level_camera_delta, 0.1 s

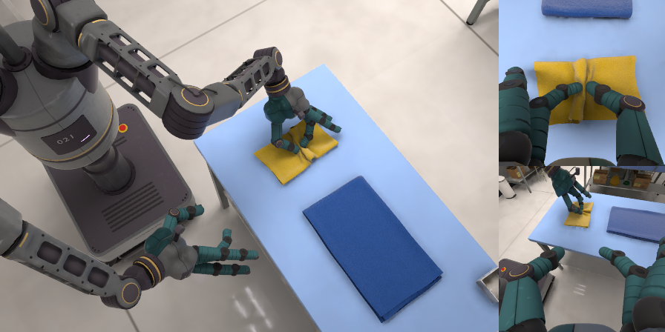R -178 1381 376, 55 54 63, 76 0 -65, 81, tips 0 -56 232, 37 164 206, 0 53 235, -37 164 206. L 110 1588 721, 32 81 -49, -84 0 -55, 6, tips 0 24 228, 37 -139 226, 0 -11 227, -37 -152 217. Camera 2396, -4 93 37, 100 5 0

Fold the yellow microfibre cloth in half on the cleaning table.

R500500500500500500501t500500500i500500500m500500500r500500500 L499503499499500501505t500500502i500497498m500494504r500510507
